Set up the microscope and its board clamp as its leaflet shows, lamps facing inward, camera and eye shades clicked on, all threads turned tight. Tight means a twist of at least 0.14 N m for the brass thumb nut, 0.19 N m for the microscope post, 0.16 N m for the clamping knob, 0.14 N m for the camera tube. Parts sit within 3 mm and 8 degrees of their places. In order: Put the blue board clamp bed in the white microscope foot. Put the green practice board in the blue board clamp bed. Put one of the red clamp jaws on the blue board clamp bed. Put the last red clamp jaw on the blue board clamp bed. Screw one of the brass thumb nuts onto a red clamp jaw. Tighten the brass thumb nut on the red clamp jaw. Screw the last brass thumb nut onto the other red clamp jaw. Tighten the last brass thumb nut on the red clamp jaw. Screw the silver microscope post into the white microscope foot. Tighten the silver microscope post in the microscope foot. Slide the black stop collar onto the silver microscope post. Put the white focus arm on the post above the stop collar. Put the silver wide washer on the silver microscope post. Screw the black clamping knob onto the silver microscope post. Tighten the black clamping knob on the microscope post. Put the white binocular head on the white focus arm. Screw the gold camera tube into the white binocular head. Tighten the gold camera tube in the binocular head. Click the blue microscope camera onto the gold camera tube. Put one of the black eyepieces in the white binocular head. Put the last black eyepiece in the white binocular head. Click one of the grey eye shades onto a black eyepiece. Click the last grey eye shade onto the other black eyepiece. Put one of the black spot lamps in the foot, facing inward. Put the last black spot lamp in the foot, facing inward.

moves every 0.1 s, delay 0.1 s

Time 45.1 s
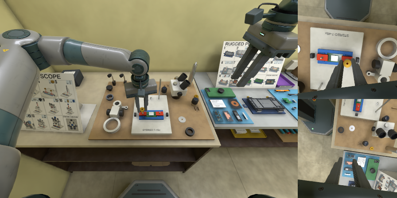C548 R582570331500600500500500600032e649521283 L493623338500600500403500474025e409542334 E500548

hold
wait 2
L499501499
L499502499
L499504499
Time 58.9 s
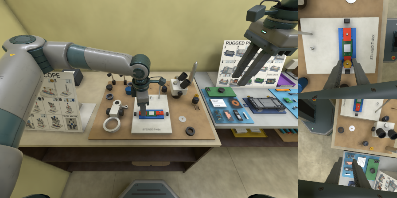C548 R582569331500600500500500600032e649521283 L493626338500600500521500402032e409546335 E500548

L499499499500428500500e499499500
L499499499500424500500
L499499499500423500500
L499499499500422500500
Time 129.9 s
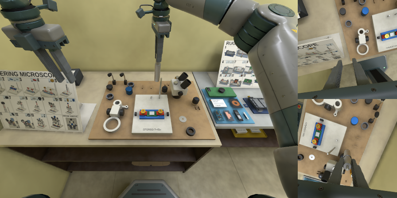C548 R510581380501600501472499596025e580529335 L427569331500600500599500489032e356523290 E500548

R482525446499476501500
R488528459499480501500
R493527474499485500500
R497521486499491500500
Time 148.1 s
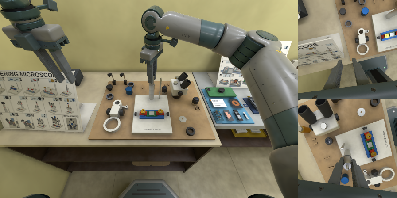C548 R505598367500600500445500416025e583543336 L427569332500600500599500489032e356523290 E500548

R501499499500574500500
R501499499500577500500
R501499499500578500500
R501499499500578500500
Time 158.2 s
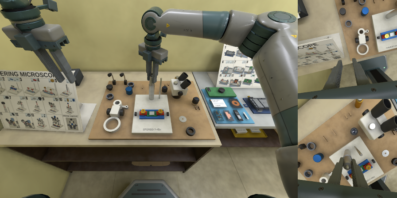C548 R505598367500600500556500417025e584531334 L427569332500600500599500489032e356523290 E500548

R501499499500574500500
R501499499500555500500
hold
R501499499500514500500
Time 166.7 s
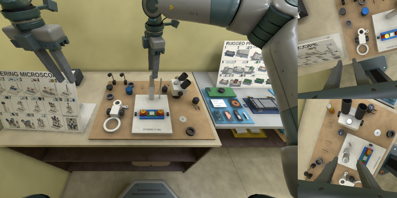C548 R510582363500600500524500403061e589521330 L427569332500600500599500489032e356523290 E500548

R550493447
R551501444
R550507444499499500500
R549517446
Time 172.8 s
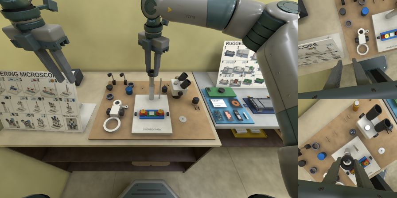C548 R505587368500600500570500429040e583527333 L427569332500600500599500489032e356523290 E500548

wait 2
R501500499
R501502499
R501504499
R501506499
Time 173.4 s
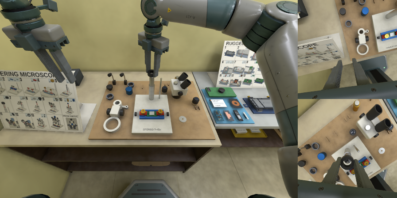C548 R505588368500600500570500429040e583527334 L427569332500600500599500489032e356523290 E500548

R501506499
R502507499
R501507499
R501507499
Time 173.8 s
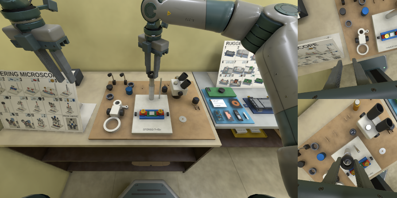C548 R505590368500600500570500429040e583528334 L427569332500600500599500489032e356523290 E500548

R501507499
R501507498
R501507498
R501507499
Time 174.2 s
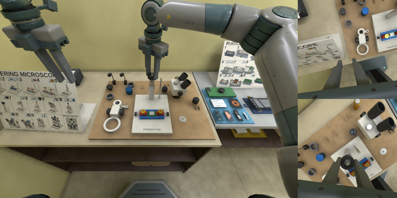C548 R505593368500600500570500429040e584530334 L427569332500600500599500489032e356523290 E500548

R501507499
R501507499
R501507499
R501507499
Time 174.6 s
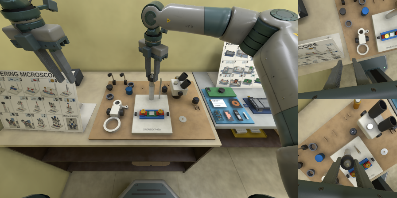C548 R505595368500600500570500429040e584531334 L427569332500600500599500489032e356523290 E500548

R501507499
R501507499
R501507499
R501507499
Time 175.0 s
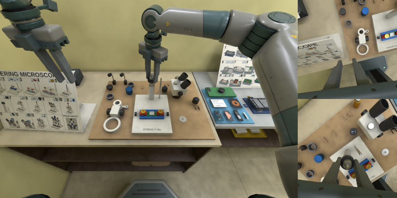C548 R505598368500600500570500429040e584533335 L427569332500600500599500489032e356523290 E500548

R501507499
R501507499
R501507499
R501507499
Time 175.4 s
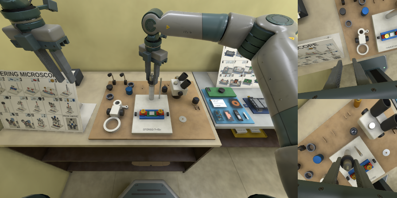C548 R505600368500600500570500429040e584534335 L427569332500600500599500489032e356523290 E500548

R501507499
R501507499
R501506499
R501506499
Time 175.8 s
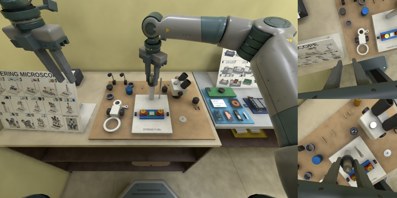C548 R505603368500600500570500429040e584535335 L427569332500600500599500489032e356523290 E500548

R501507499
R501506499
hold
hold
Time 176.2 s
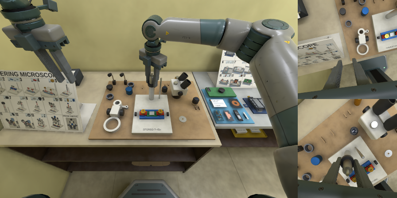C548 R505604368500600500570500429040e584536335 L427569332500600500599500489032e356523291 E500548

R501501499500500500511 L507509501500500500540
R501497499 L513520504500500500540
R501484499 L522534507500500500540
R501469499 L528543509500500500533
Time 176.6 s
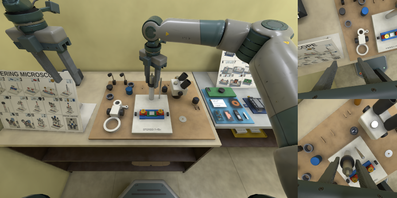C548 R505604368500600500570500429051e584536335 L429572332500600500599500489087e357524293 E500548

R501452499 L533551510e518515529
R501439499 L535554511500499500500
R504431497 L536556511
R510429494 L536556511
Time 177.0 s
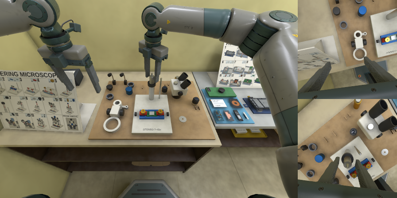C548 R505588368500600500570500429051e583527333 L440590336500600499599500490105e363529302 E500548

R525438486 L536557511
R541451479 L536556511e527525532
R556468473 L532553510
R564482469 L527549508501499500500
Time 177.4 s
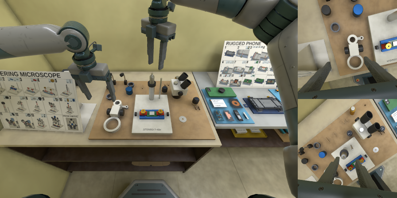C548 R513572364500600500570500429051e592518328 L449606340500600499599500490105e371537312 E500548

R568492467e564499473 L518542506
R569497466 L511534503
R569499466 L505522501
R569500466
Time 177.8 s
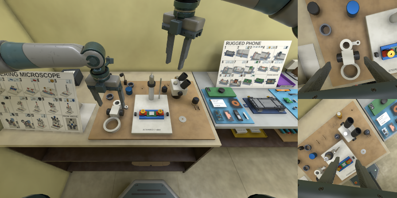C548 R533569354499600501570501429051e612518319 L455619342500600500600500491105e375543316 E500548

R569500466
R569501466
R569500466
R568500466
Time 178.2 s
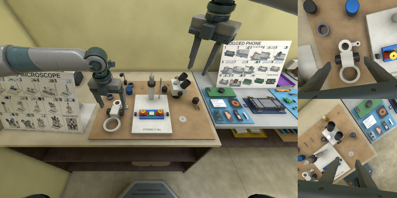C548 R557569343499600501570501429051e631522306 L455621342500600500600500491105e375544317 E500548

R564500468
R559500470e542513454
R549500475
R539499480
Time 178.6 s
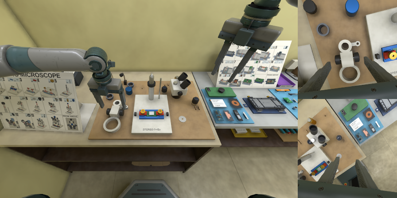C548 R574569335499600501570501429051e646526291 L455621342500600500600500491105e374544317 E500548

R524499487
hold
hold
hold
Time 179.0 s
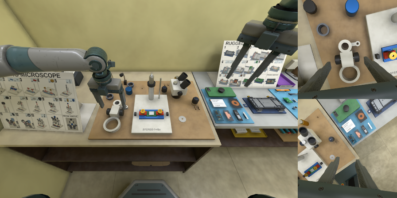C548 R582569331500600500570500429051e649528286 L455621342500600500600500491105e374544317 E500548

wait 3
R499499498
hold
hold
R499499499
hold
hold
L500509499
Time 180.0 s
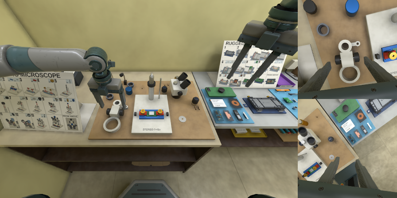C548 R582569331500600500570500429051e649528286 L455621342500600500600500491105e374544317 E500548

L500520499
L499530499
L499533499
L499531499e501515502
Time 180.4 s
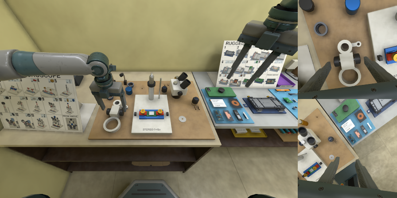C548 R582569331500600500570500429051e649528286 L455629342500600500600500491105e375548317 E500548

L500525499e501514502
L500516499e503507502
L500508499
hold
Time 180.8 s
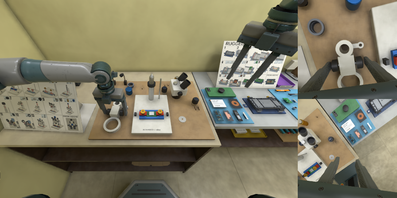C548 R582569331500600500570500429051e649528286 L455636342500600500600500491105e375552318 E500548

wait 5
L499500499
hold
hold
L499499499500500500471
hold
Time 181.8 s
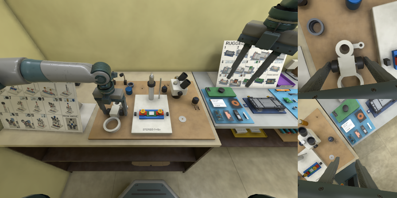C548 R582569331500600500570500429051e649528286 L455636342500600500600500491105e375552318 E500548

hold
L500497499
L501485499
L502471500
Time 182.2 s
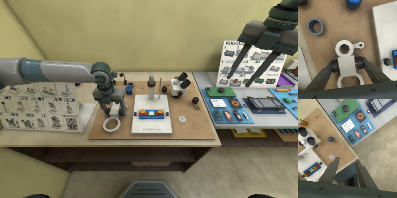C548 R582569331500600500570500429051e649528286 L455635342500600500600500491090e375551317 E500548

L508452502501499500500
L515437503
L522429505500498500500
L525427506500498500500e522459510
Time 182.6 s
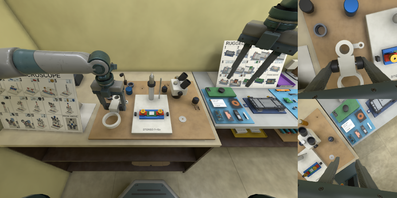C548 R582569331500600500570500429051e649528286 L458619343500600500600500492090e378543319 E500548

L527427506500497500500e525458510
L528427506e527457509
L531428507500498500500e531460510
L534431508500498500500e535460510
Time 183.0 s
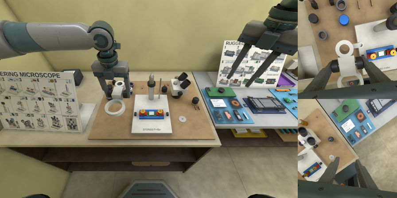C548 R582569331500600500570500429051e649528286 L467597345500600500600500494090e385530321 E500548

L542438510500498500500e543464513
L551448512500498500500e551468515
L560463514501498500500e560477519
L566478516501498500500e565485520
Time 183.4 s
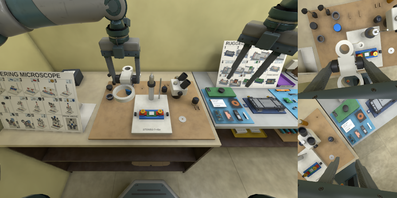C548 R582569331500600500570500429051e649528286 L481581349499600499600501497090e400519326 E500548

L565494516501498499500e564495520
L559506515501498499500e558503518
L544517511e543510514
L527522507e528514511
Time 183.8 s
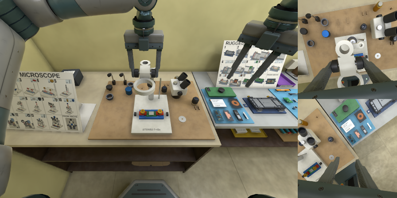C548 R582569331500600500570500429051e649528286 L500581354499600500600501499090e418518331 E500548

L513518503e513511506
hold
hold
hold
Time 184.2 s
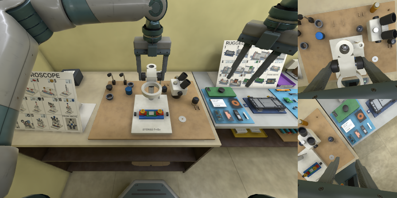C548 R582569330500600500570500429051e649528286 L504586355500600500600500499090e422520333 E500548

hold
hold
L499499499
L499500499
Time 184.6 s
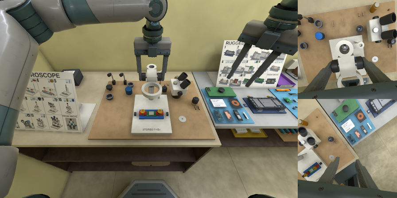C548 R582569331500600500570500429051e649528286 L504586355500600500600500499090e422520333 E500548

L499502499
L499504499
L499505498
L499505498
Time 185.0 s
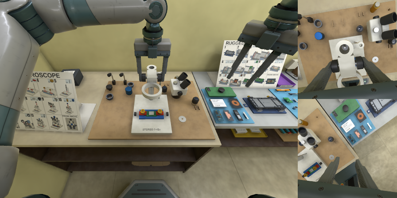C548 R582569331500600500570500429051e649528286 L504588355500600500600500499090e422521333 E500548

L499505498
L499505499
L499506499
L499506499
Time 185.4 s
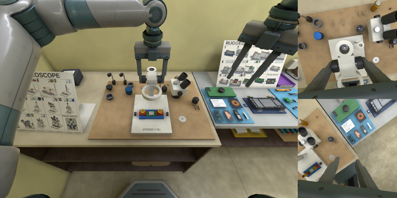C548 R582569331500600500570500429051e649528286 L504590355500600500600500499090e421523334 E500548

L499506499
L499505499
L499505499
L499505499
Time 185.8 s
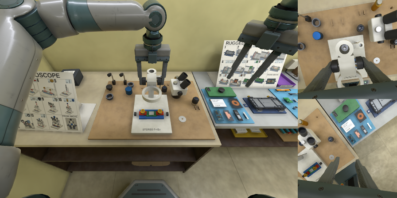C548 R582569331500600500570500429051e649528286 L504593355500600500600500499090e421525334 E500548

L499505499
L499505499
L499505499
L499506499
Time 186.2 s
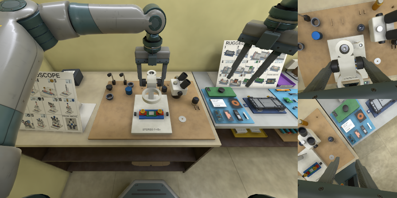C548 R582569331500600500570500429051e649528286 L504595355500600500600500499090e421526334 E500548

L499506498
L499506498
L499505499
L499505499e502502501
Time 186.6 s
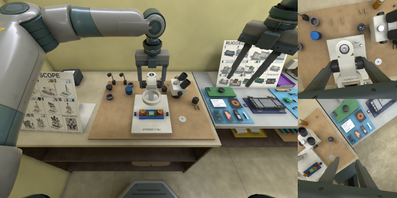C548 R582569331500600500570500429051e649528286 L504598355500600500600500499090e421528335 E500548

L499505499
L499504499
hold
hold
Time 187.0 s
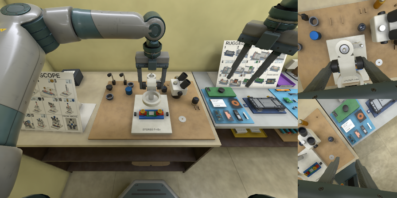C548 R582569331500600500570500429051e649528286 L504599355500600501600500499090e421528335 E500548

hold
R493509499500500500505 L499501499499500500510
R486520499 L499498499500500500507
R477535500 L499487499
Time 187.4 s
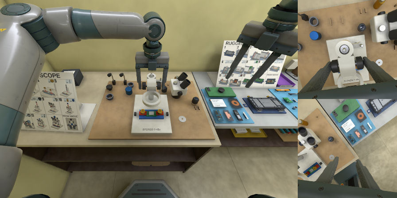C548 R580573331500600500570500429056e649529287 L504599355500600501600500499097e421528335 E500548

R470544501 L498472498
R466552501 L493457496
R463555502e485517527 L485448493e490473490
R462557502 L470450489e474474486
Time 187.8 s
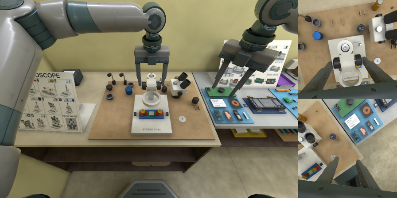C548 R571586331500600500570500429056e645533294 L503589354500600501600500499097e420523333 E500548

R462557502 L455456485e460477482
R462557501 L444463482e449483479
R462557502 L438468481e445487476
R462557502 L436472479499500500500e443492474
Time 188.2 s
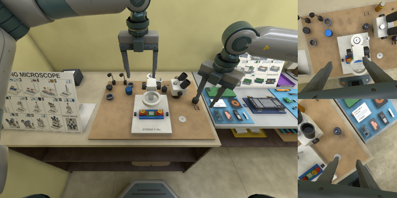C548 R560605332500600500570500429056e639540303 L488577350500600502600500499097e406516327 E500548

R463557502 L434476479e443496472
R467554501 L433482478e442501470
R473551501 L432486478e442504467
R482543500 L431491478e443508465
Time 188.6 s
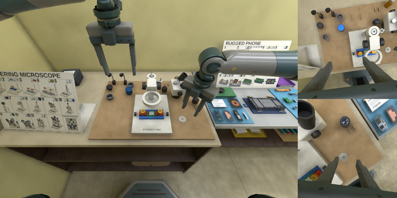C548 R549622333500600499570500429056e631548312 L468570344501600501600499499097e387515317 E500548

R489535500 L431495478e444511462
R495522499 L431497477499500501500e445514460
L432498477e448517459
L436499479e453517460
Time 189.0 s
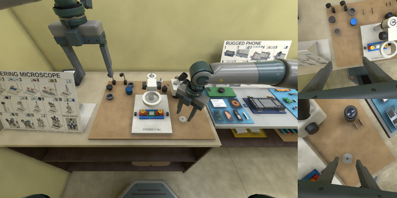C548 R547631334500600500570500429056e629554314 L446569338500600501600500499097e369518305 E500548

L442500481e460516462
L452500484e468513467
L462499487
L476499492
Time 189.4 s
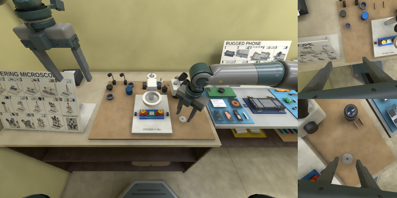C548 R547632334500600500570500429056e629554315 L429569332500600501600500499097e358523293 E500548

hold
L496499498
hold
L500499499499500500500
hold
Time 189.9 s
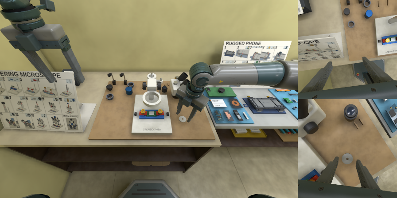C548 R547632334500600500570500429056e629554314 L427569332500600501600500499097e355524291 E500548

hold
hold
hold
hold
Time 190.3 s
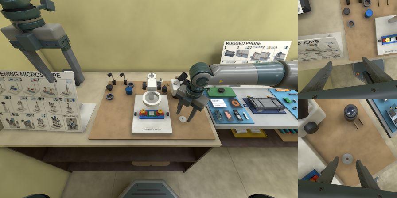C548 R547632334500600500570500429056e629554314 L427569332500600500600500499097e356524291 E500548

L501499498
R501500500
hold
hold
L501499499
R500499499
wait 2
R500506499
R501513499
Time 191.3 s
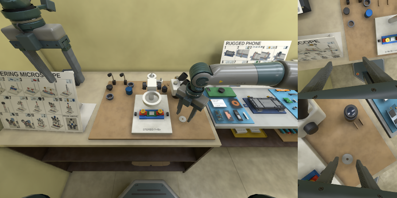C548 R547632334500600500570500429056e629554314 L427569332500600500600500499097e356524291 E500548

R501518499
R501517500
R500512500
R500506499
